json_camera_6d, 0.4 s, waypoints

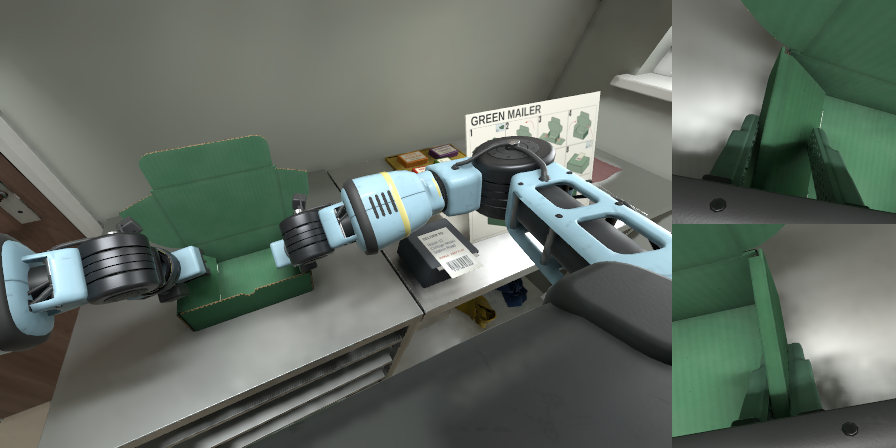R -84 68 596, -19 22 96, 92 -29 25, 9. L -286 103 520, -10 24 97, 92 -36 19, 42. Base. Head -22 45. Camera 1393, 0 -71 -71
{"right": {"position": [-0.084, 0.068, 0.596], "rotation": [-0.332, -0.932, 0.148, 0.923, -0.289, 0.253], "gripper": 0.009}, "left": {"position": [-0.286, 0.103, 0.520], "rotation": [-0.388, -0.904, 0.180, 0.916, -0.356, 0.187], "gripper": 0.042}, "base": [0.000, 0.000, 0.000], "head": [-0.386, 0.786]}

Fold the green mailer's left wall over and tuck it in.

{"right": {"position": [-0.083, 0.074, 0.605], "rotation": [-0.345, -0.930, 0.126, 0.922, -0.311, 0.232], "gripper": 0.000}, "left": {"position": [-0.292, 0.122, 0.536], "rotation": [-0.299, -0.944, 0.140, 0.920, -0.247, 0.304], "gripper": 0.029}, "base": [0.000, 0.000, -0.001], "head": [-0.386, 0.786]}
